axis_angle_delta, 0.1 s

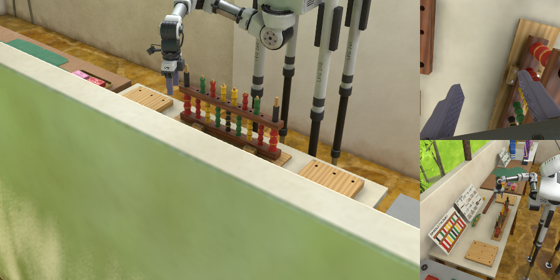R 642 -185 213, -1 0 -100, -90 -44 0, 64. Base. Camera 1873 991 1139, -64 -52 -57, -63 78 0

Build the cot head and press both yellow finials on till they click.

position: 4.1 -3.2 -2.9; rotation: -0.05 -0.06 -1.00 6.5
base: 0.0 0.0 0.0
